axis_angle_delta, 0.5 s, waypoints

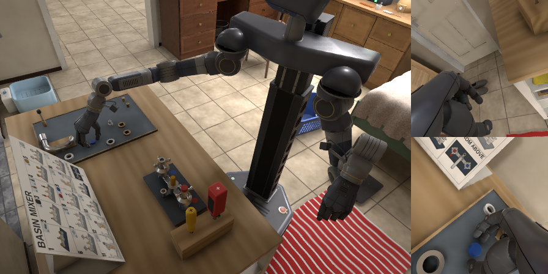R 578 -532 863, 0 0 -100, 100 0 0, 36, tips 14 21 124, 24 72 125, 7 72 125, -10 40 66, -21 40 59. L 345 349 956, 0 0 -100, -100 0 0, 18, tips 15 -24 125, 15 -69 125, 6 -44 74, -10 -40 66, -22 -39 59. Base. Camera 937 320 1693, -58 -43 -70, -62 78 4

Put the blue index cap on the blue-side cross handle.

right position: 0.0 0.0 -0.2; rotation: 0.96 -0.10 -0.24 0.1; gripper: 1.6; thumb: 0.1 0.9 0.0; index: 0.0 -1.1 0.0; middle: 0.0 -1.1 0.0; ring: 0.0 0.0 0.0; little: 0.0 0.0 -0.1
left position: 0.0 0.0 0.0; gripper: 1.7; thumb: 0.0 0.0 0.0; index: 0.0 0.1 0.0; middle: 0.0 0.1 0.0; ring: 0.0 0.0 0.0; little: 0.0 0.0 0.0
base: 0.0 0.0 0.0
